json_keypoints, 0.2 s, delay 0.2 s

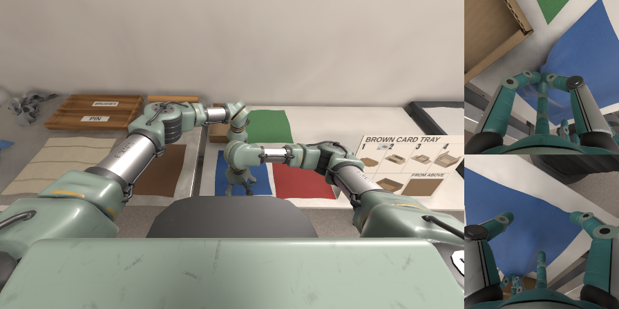R 355 -23 858, 0 0 -100, 8 100 0, 99, tips 0 -58 147, 50 29 147, -50 28 147. L 551 -24 847, 1 0 -100, -8 -100 0, 0, tips 0 8 145, 7 -5 145, -5 0 142. Base. Head 0 57. Camera 97 -1 1494, 54 0 -84, 0 -100 0
{"right": {"points": [354.6, -22.7, 978.0, 350.0, -82.2, 858.1, 359.4, 36.5, 858.0], "thumb": [0.0, -57.8, 146.8], "index": [49.9, 28.8, 146.7], "middle": [-49.6, 28.4, 146.7]}, "left": {"points": [550.3, -23.9, 967.4, 550.2, -34.2, 847.4, 551.8, -14.2, 847.4], "thumb": [0.0, 7.9, 144.6], "index": [7.2, -5.5, 144.7], "middle": [-5.5, -0.1, 142.2]}, "base": [0.0, 0.0, 0.000], "head": [-0.002, 0.994]}

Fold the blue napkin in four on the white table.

{"right": {"points": [358.2, -34.6, 993.8, 353.5, -94.4, 873.9, 362.9, 25.0, 873.7], "thumb": [0.0, -58.1, 146.8], "index": [50.3, 29.1, 146.7], "middle": [-50.0, 28.6, 146.7]}, "left": {"points": [550.4, -24.0, 990.3, 549.0, -47.5, 870.4, 552.6, -1.1, 870.3], "thumb": [0.0, -14.9, 128.7], "index": [-22.4, 12.6, 118.9], "middle": [20.3, 11.8, 120.3]}, "base": [-0.1, 0.0, 0.000]}
